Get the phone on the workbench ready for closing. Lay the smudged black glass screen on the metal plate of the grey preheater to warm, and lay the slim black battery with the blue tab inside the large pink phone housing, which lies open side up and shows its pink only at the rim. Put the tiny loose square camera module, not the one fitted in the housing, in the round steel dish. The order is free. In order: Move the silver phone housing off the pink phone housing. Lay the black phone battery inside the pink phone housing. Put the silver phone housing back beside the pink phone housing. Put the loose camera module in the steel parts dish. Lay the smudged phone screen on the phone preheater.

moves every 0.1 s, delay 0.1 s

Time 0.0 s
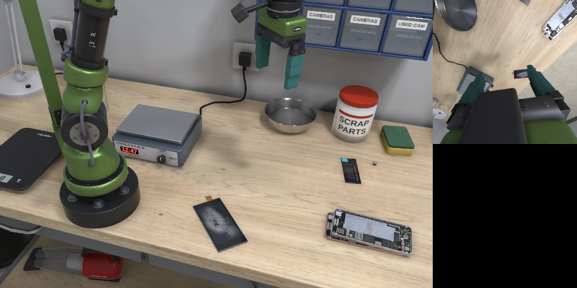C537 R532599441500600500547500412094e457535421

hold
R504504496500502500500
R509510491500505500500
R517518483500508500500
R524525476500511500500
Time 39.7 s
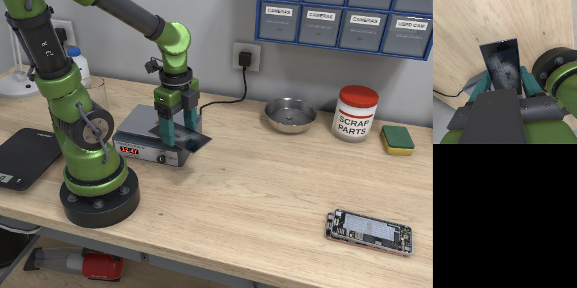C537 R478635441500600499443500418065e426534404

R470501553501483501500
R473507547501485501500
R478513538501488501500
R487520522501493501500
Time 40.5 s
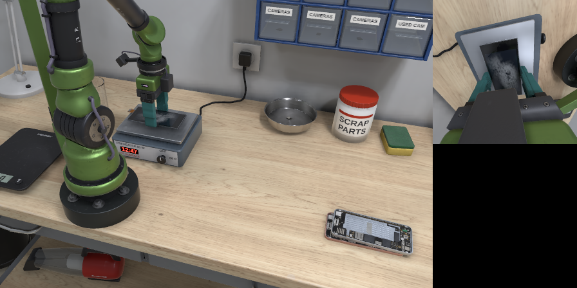C537 R463644469500600500471500404065e438533419

hold
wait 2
R500500500500500500513
hold
hold
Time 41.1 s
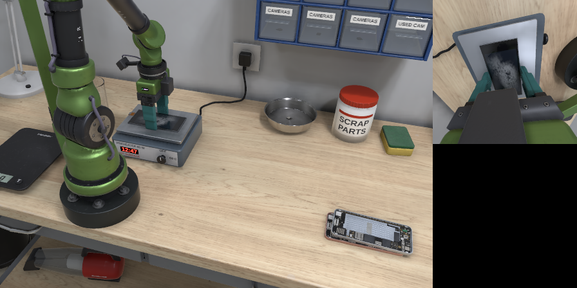C537 R463646469500600500471500404065e439533421

hold
hold
hold
R500495500
R500485500
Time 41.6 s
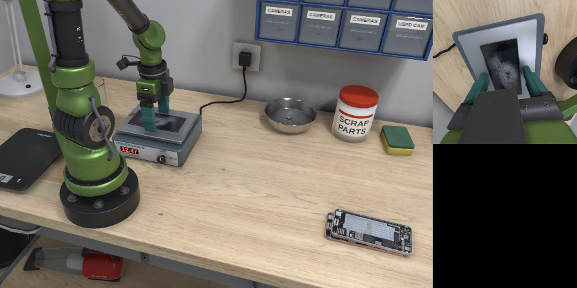C537 R463646469500600500471500404078e439533421

R500474500
R500465500
R500463500
R500466500
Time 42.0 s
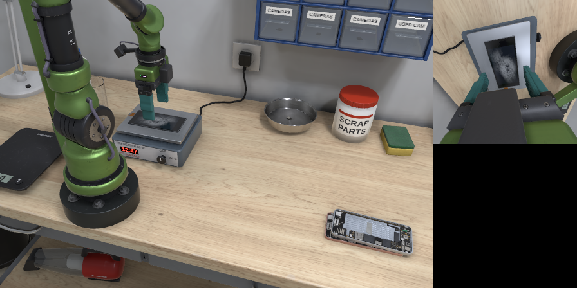C537 R463635469500600500471500404078e434533413

R500474500
R500482500
R501490500
hold
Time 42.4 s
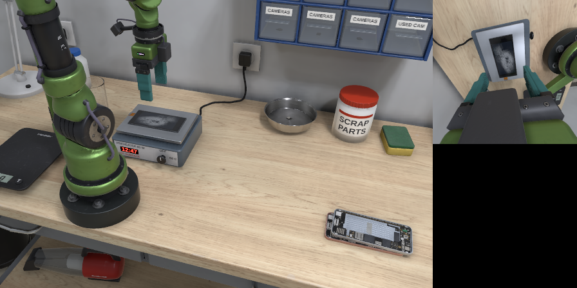C537 R463623469500600500471500404078e429533407

R500500500
hold
hold
hold
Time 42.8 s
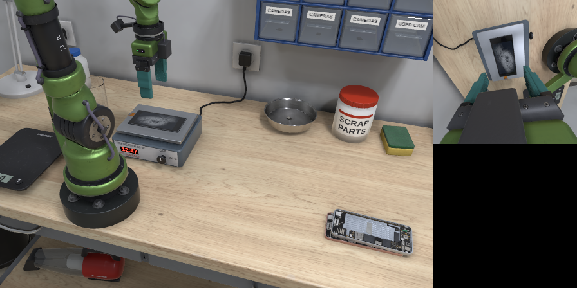C537 R463622469500600500471500404078e429533407

hold
hold
hold
hold
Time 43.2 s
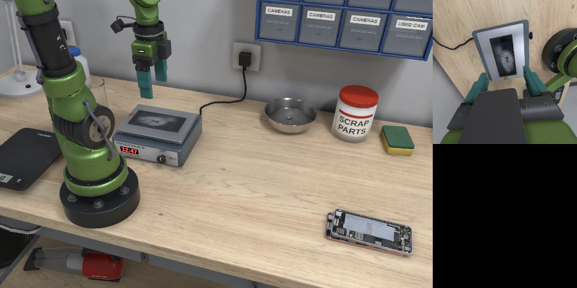C537 R463622469500600500471500404078e429533407

done
